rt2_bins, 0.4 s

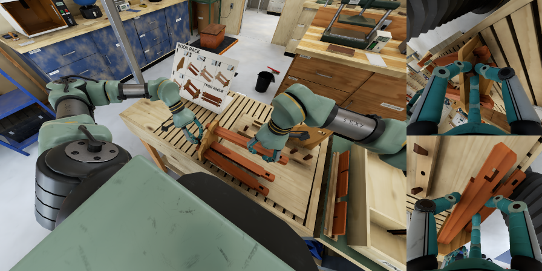R 422 11 160, 7 0 -100, -100 3 -7, 41, tips 0 -35 147, 20 16 144, -19 16 144. L 356 268 105, -5 -58 -81, 2 81 -58, 8, tips 0 10 145, 12 -6 146, -11 -6 146. Base. Camera 87 44 613, 48 33 -81, 57 -82 0

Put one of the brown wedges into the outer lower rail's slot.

0 128 128 128 128 128 128 208 128 128 128 128 128 128 128 128 128 128 127 126 128 129 128 255 128 128 128 128 128 128 128 128 128 128 128 128
